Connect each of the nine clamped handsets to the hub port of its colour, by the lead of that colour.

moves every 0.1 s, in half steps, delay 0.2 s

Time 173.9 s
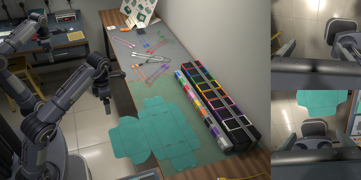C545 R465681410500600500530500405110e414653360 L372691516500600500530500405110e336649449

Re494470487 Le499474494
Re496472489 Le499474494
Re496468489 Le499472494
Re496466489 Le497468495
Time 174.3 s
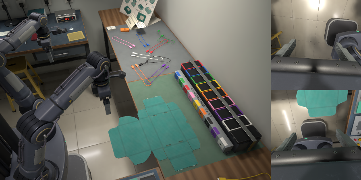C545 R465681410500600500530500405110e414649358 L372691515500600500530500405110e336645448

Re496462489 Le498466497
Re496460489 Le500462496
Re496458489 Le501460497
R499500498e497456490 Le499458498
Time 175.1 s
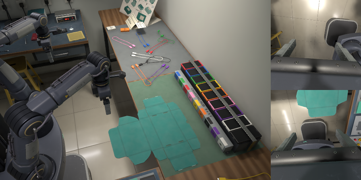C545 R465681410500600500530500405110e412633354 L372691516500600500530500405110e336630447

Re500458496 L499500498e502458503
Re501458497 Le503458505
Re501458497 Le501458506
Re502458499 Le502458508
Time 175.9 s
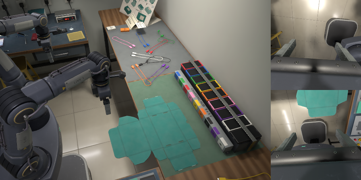C545 R465681410500600500530500405110e413615353 L373691516500600500530500405110e337611449

R497498499e505460504 Le506458513
Re505460504 Le505458516
Re508462505 L499498498e506458517
Re508462505 Le506460517
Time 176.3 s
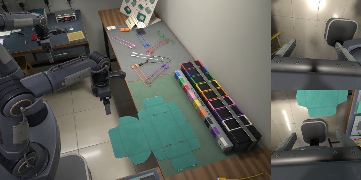C545 R465681410500600500530500405110e414606353 L372691516500600500530500405110e338602452

Re506470506 Le505468516
Re505476504 Le504474511
R499496498e504482502 Le503480510
Re504484502 L499496498e502482508
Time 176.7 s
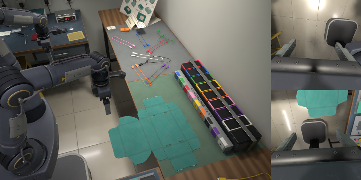C545 R465681410500600500530500405110e416599355 L372691516500600500530500405110e339594456

Le501486506
hold
hold
hold
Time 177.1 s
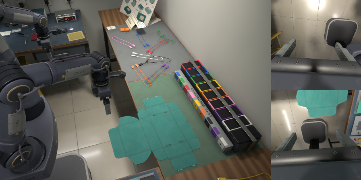C545 R465681410500600500530500405110e416595355 L372691516500600500530500405110e340591458

hold
R505500481500490500460 L499506498
R512504462500478500460 L498518497
R520510441500460500460 L498532497
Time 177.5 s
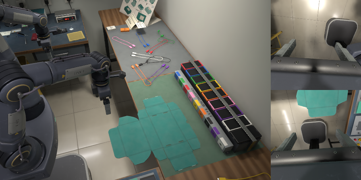C545 R465681410500600500531500405110e417595355 L372691516500600500530500405110e340591458

R524516427500446500500 L499542498
R528518418502438499500 L499552498
R528520415500434500460 L499556498
R529520417500434500460 L498548497
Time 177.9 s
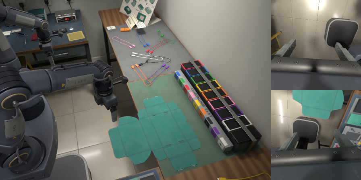C545 R471685395500600500564500423086e417596346 L373700516500600500530500405110e342591464

R528522415500432500460 L497540499
R529524412499430498465 L497528499
R530526414499430498500 L499518498
R528526415500432500500 L499508498
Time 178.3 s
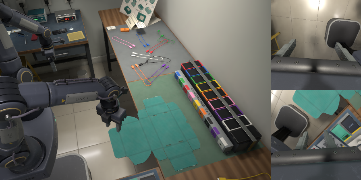C545 R476689380500600500590501456035e418596341 L372709516500600500530500405110e344593470

R529524417500432500500
R528526415499430498500
R528528418499432498500
R529530420500432500500
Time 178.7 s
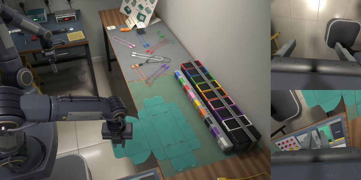C545 R484695360500600500599500511022e420599333 L373711515500600500530500405110e344593472

R529530420500432500500
R527532421500432500500
R528532418500432500500
R528534422500432500500
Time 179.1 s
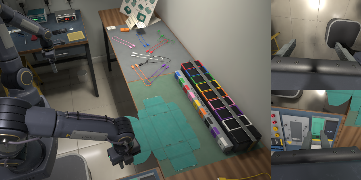C545 R490702343499600500582501558022e425603328 L373711515500600500530500405110e344593472

R527536421501432497500
R526538423501432497500
R527540421499434498500
R528542422500452500500
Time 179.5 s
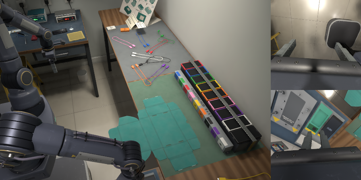C545 R495709328500600500550500586022e429607323 L373711515500600500530500405110e344593472

R526542423500468500500
R519534442500480500500
R511522461499486498500e508530463
R505510481499492498500e501520467
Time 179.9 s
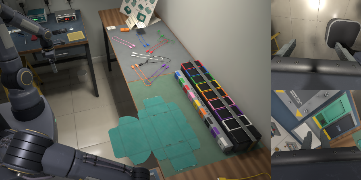C545 R501718312499600500521500598022e435616316 L373710515500600500530500405110e344593472

R500502493
hold
hold
hold
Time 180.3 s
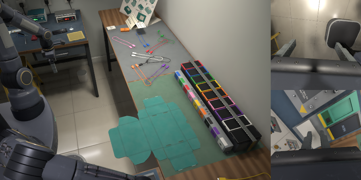C545 R503721309499600500516500599022e436620310 L372710515500600500530500405110e344593473

L497498499
hold
R496496500
hold
hold
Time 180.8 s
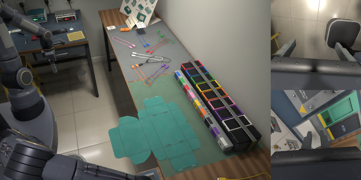C545 R502721309500600500516500599022e436620310 L372710515500600500530500405110e344593473

hold
B502500500
B508501500
B518501500
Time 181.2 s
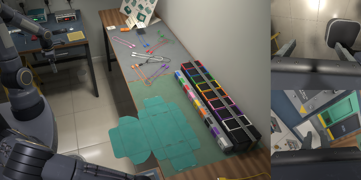C545 R502720309500600500516500599022e436620310 L372710515500600500530500405110e344593473

B528502499
B537502499
B545503498
B552503499
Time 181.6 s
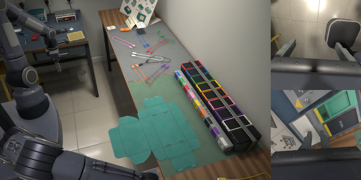C545 R510720311500600500516500599022e442620313 L380710518500600500530500405110e350593475

B558504498
B563504498
B567504498
B570505499
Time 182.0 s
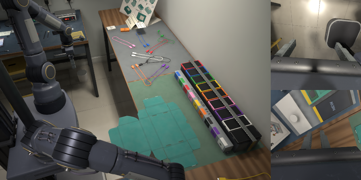C545 R534720320500600500517500599022e468620322 L406710528500600500530500405110e377593485

B571505498
B570504498
B569504498
B567504498
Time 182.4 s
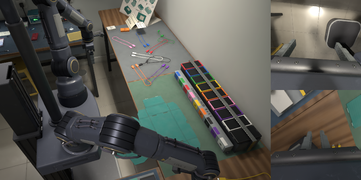C545 R558720329499600500517500599022e489620330 L431711537500600500529500404110e399593493

B561504498
B557504499
B551504499
B544503499
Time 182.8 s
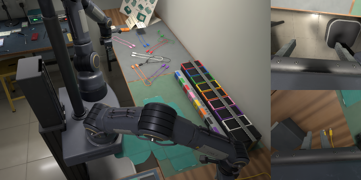C545 R586720339500600500518500598022e520620342 L460710547500600500529500404110e431593505

B534502499
B526502499
B516501500
hold
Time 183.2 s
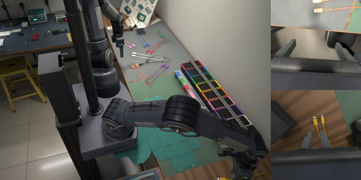C545 R600720344499600500518500598022e534620347 L475710553500600500528500404110e446593510

hold
hold
hold
hold
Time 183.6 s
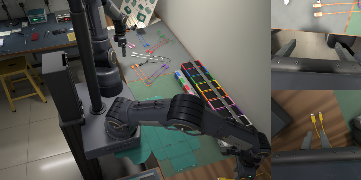C545 R601720344500600500518500598022e535620347 L476710553500600500529500404110e447593511

hold
hold
hold
R498516501
R499534503
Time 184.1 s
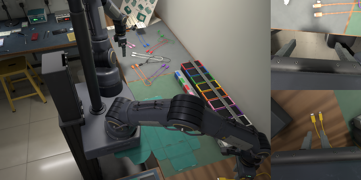C545 R602720344499600500518500598022e536620347 L476710553500600500529500404110e447593511

R499554503
R499560503e521534488
R499552503e515534482
R498536501
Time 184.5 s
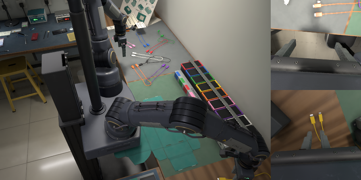C545 R602729345499600500518500598022e539625346 L476710553500600500529500404110e447593511

R500514500
hold
R498498501
hold
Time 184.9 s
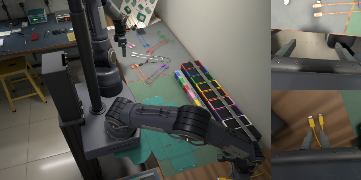C545 R602735345499600500518500598022e541628344 L476710553500600500529500404110e447593511

R495496503500498500500
R480488510500492500500
R464478522500484500500
R457474526499482498500e468470494
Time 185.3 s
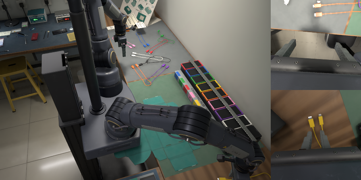C545 R602735345500600500517500598022e541628344 L476710553500600500529500404110e447593511

R462480523500484500500e469478488
R478488513500490500500e483490491
hold
R498498501
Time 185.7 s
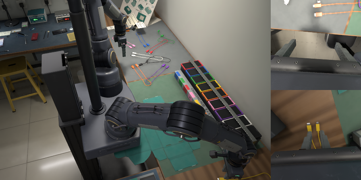C545 R594731350500600500505501600022e534622343 L476710553500600500529500404110e447593511

hold
R499502498
R504514500
R513530502
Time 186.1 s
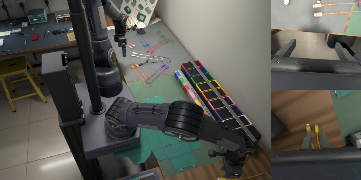C545 R594731351500600500504500600022e534622343 L476710553500600500529500404110e447593511

R517546501502502499500
R517558501
R510550501500502500500
R503536501
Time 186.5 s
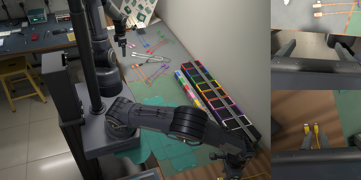C545 R597738351500600500505500600022e538626342 L476710553500600500529500404110e447593511

R500516500
R497504499
hold
hold
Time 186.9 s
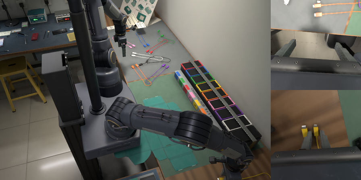C545 R598745351500600500506500600022e542632342 L476710553500600500529500404110e447593511

hold
R498504501
R498508501
R498510501
R500510500
R500510500
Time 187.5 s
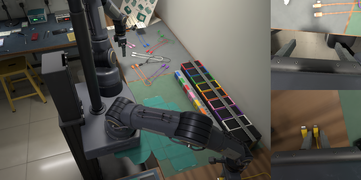C545 R598746351500600500506500600022e542633342 L476710553500600500529500404110e447593511

R498510501
R498510501
R497510499
R498498501
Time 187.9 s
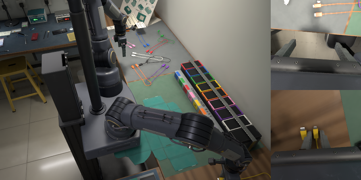C545 R598749351500600500506500600022e543634342 L476710553500600500529500404110e447593511

hold
hold
hold
hold
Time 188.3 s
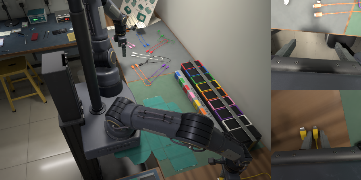C545 R598749351500600500506500600022e543634342 L476710553500600500529500404110e447593511

hold
R498498497
R498498497499502498478
hold
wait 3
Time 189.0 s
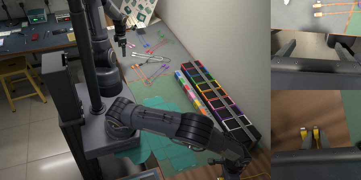C545 R598749351500600500506500600022e543634342 L476710553500600500529500404110e447593511

hold
hold
hold
R498478504502510499500
R495458510502518499500
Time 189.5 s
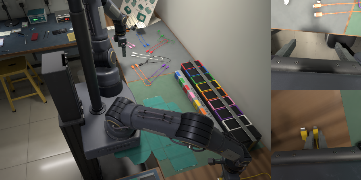C545 R598749351500600500506500600012e543634342 L476710553500600500529500404110e447593511

R483444534500526500500
R469442561498532501500
R460454580501546502500
R455470592501560502500
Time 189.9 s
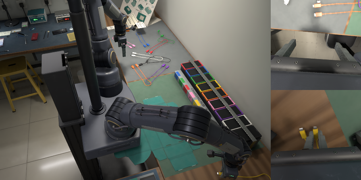C545 R596740355501600500521500598012e541628344 L476710553500600500529500404110e447593511

R455484595501566502500
R456490594500566500500
R456492594500568500500
R457490599501570502500
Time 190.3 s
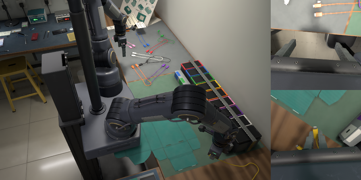C545 R587734375500600500559500581012e539617355 L476710554500600500529500404110e447593511

R459490599501570502500
R463490597500568500500
R466488598502568499500
R469484600502570499500
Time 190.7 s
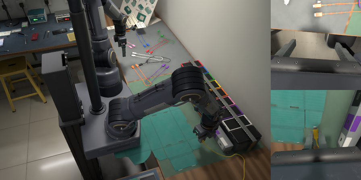C545 R579733395500600500591500542012e539612368 L476710554500600500529500404110e447593511

R476482599501568502500
R481478600501568502500
R488472603503570501500
R495468601502568499500
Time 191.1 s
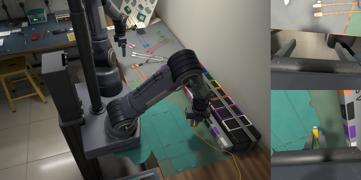C545 R573729419500600500599500487012e538607387 L476710554500600500529500404110e447593511

R502464597500568500500
R507462596500568500500
R513462595502568499500
R517460595502568499500
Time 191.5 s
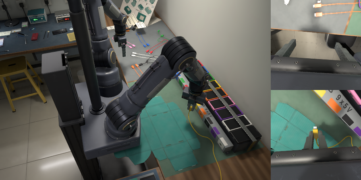C545 R573722441500600500581500441012e535606402 L476710554500600500529500404110e447593511

R521462597502570499500
R524468598500566500500
R526486594500550500500
R527504587502534499500
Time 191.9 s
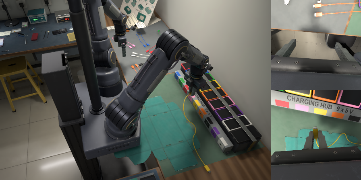C545 R577715459501600500548500412012e533607413 L476710554500600500529500404110e447593511

R521522558502518499500
R512532528
R506524506
hold
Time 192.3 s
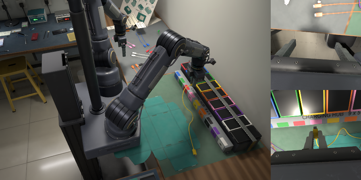C545 R582717475501600500528499404012e534615427 L476711554500600500529500404110e447593511

hold
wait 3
R500498496
hold
hold
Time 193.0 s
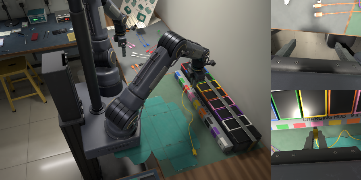C545 R582719475501600500528500404012e535617428 L476711554500600500529500404110e447593511

hold
R501514497
R501528497
R502538496
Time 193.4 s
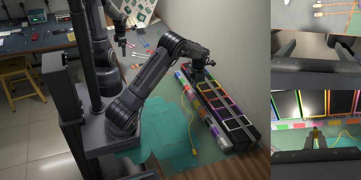C545 R583719475501600500528500404012e535617428 L476711554500600500529500404110e447593511

R505534497
R509526499
R511514503
R510504501
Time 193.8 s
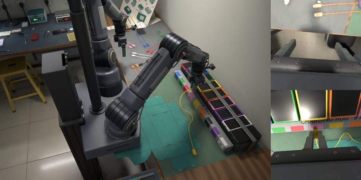C545 R583726475501600500528500404012e538621430 L476711554500600500529500404110e447593511

R510500501
R510498501
R510498501
R512496500
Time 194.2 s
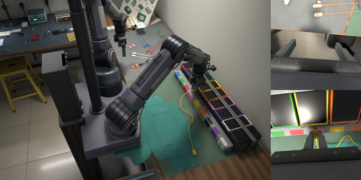C545 R586728475501600500528500404012e540624431 L476711554500600500529500404110e447593511

R514496501
R517496501501502497500
R520496502
R520496502
